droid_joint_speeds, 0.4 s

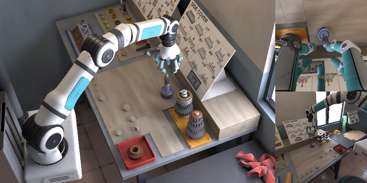R joints -37 52 61 0 67 -6, 616 414 1018, 0 0 -100, 74 68 0, 45, tips 0 -30 146, 29 -9 147, 18 25 147, -18 25 146, -29 -9 146. Torso joints 742. Base. Camera 296 -975 2407, 8 67 -74, 98 -18 -6

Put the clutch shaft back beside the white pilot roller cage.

[-0.04, 0.07, -0.05, 0.00, -0.03, 0.04, 0.72, 0.000, 0.000, 0.000, 0.000, 0.000, 0.000, 0.000, 0.000, 0.000, 0.000, 0.000, 0.000, 0.000, 0.000, 0.000, 0.000, 0.000, 0.000, 0.000]
